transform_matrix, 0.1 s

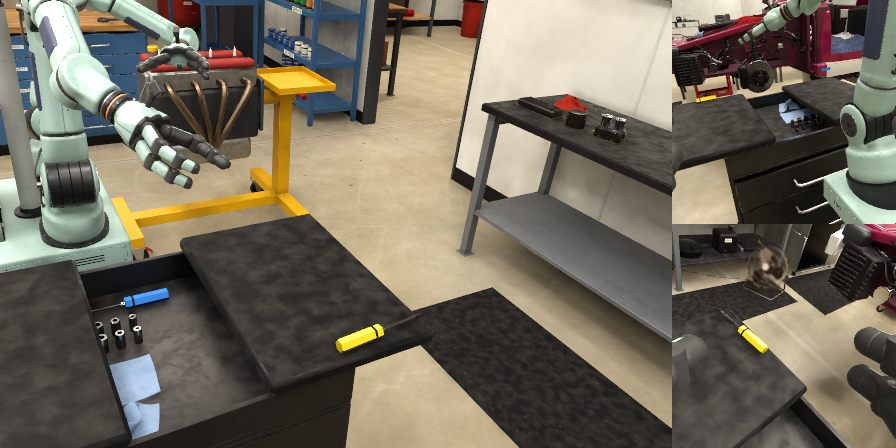R 236 -725 1319, 57 -72 -39, -70 -68 22, 107, tips 0 -69 177, 15 61 178, -15 61 178. L 409 47 1287, -38 -92 -7, -93 38 -1, 152, tips 0 92 177, 15 -91 178, -15 -91 178. Camera -62 -1660 1748, 47 74 -48, 86 -50 8
right matrix: 0.417 -0.704 0.575 0.236 -0.149 -0.677 -0.721 -0.725 0.897 0.215 -0.387 1.319; gripper: 0.107; thumb: 0.000 -0.069 0.177; index: 0.015 0.061 0.178; middle: -0.015 0.061 0.178
left matrix: -0.033 -0.926 -0.376 0.409 -0.062 0.377 -0.924 0.047 0.998 -0.008 -0.070 1.287; gripper: 0.152; thumb: 0.000 0.092 0.177; index: 0.015 -0.091 0.178; middle: -0.015 -0.091 0.178

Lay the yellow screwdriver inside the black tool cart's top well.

right matrix: 0.537 -0.593 0.600 0.263 -0.124 -0.759 -0.639 -0.761 0.834 0.269 -0.481 1.287; gripper: 0.089; thumb: 0.000 -0.060 0.177; index: 0.015 0.050 0.178; middle: -0.015 0.050 0.178
left matrix: -0.033 -0.926 -0.376 0.410 -0.062 0.378 -0.924 0.046 0.998 -0.007 -0.070 1.287
